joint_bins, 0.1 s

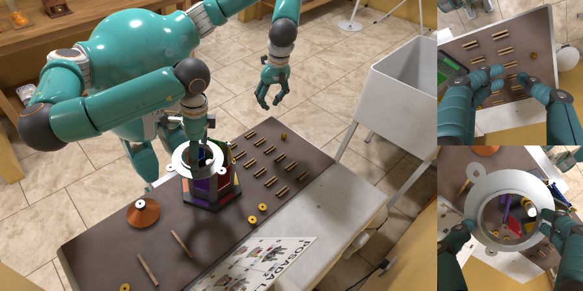R joints 105 52 -64 98 103 -101 -65, 453 -99 229, -1 0 -100, -72 69 1, 93, tips 0 -61 145, 12 49 147, -12 49 146. L joints 135 76 -114 115 -63 75 123, 411 228 202, -1 1 -100, 36 93 1, 17, tips 0 18 145, 12 -16 146, -12 -16 147. Torso joints 467. Base. Camera 847 -362 777, -51 44 -74, 65 76 0

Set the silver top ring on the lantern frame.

129 119 127 128 127 129 123 159 128 128 128 128 128 128 128 128 128 128 128 128 128 128 128 128 34 128 128 128 128 128 128 128 128 128 128 128 128 128
